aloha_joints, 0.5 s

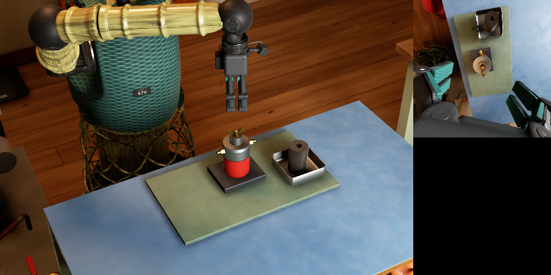R joints 130 9 77 74 -50 -96 -9, 715 146 1143, 0 1 -100, 95 -31 0, 112. Torso joints 421. Camera 2065 -343 2171, -74 22 -63, 31 95 -3
[2.276, 0.150, 1.344, 1.285, -0.873, -1.671, -0.162, 1.00, 0.421]

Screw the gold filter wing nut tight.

[2.278, 0.149, 1.343, 1.283, -0.871, -1.674, -0.163, 1.00, 0.421]
